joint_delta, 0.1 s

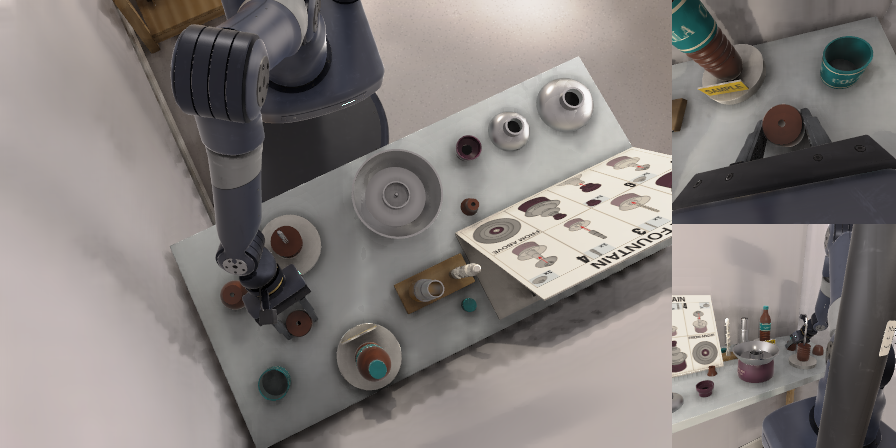R joints 27 48 96 89 29 56, 586 -144 885, 66 20 -72, 29 -96 0, 49. Torso joints 520. Camera 567 -68 1871, -15 5 -99, 30 95 0

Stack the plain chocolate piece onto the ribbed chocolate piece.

R502474507472502531490
